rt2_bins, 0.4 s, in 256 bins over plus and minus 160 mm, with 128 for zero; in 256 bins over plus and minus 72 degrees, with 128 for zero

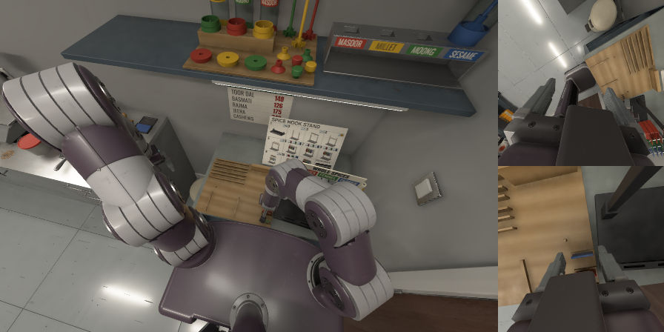R 379 -2 83, 40 -1 -92, 1 -100 2, 64. L 255 425 390, 0 1 -100, 76 -65 0, 94. Base. Camera 11 21 980, 52 12 -85, 24 -97 0

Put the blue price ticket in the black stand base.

0 128 128 120 128 127 127 81 127 127 128 128 128 128 0 128 128 128
